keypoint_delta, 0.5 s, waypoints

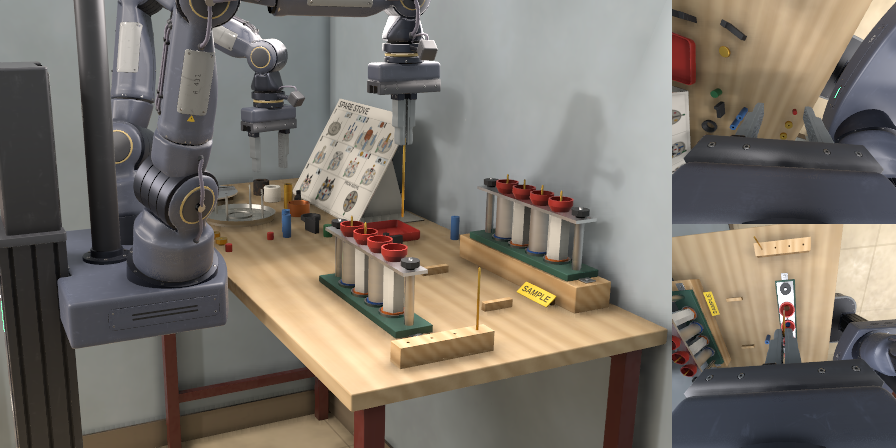R 111 224 1383, 1 100 -1, -91 1 -41, 2. L -139 342 1759, 0 100 0, -77 0 -64, 57. Base. Camera 549, 0 26 97, 100 0 0

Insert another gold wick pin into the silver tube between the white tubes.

R466542560493500500501500504 L499500500501500500501500501 B500500500
